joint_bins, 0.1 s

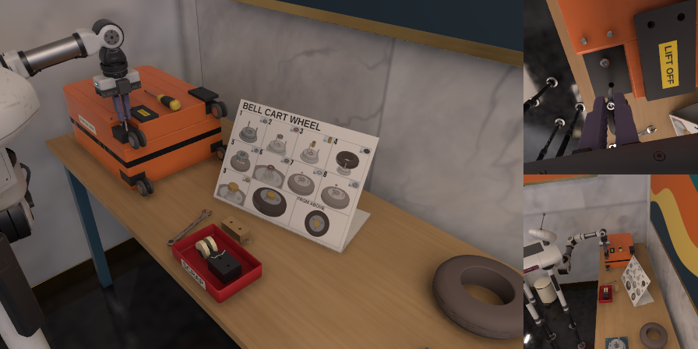R joints -60 106 78 94 72 100 -99, 740 89 242, 0 0 -100, 88 -48 0, 10. Torso joints 563. Base. Camera -142 -635 745, 79 28 -55, 33 -94 0

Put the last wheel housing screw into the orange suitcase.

129 128 128 127 128 128 128 0 128 128 128 128
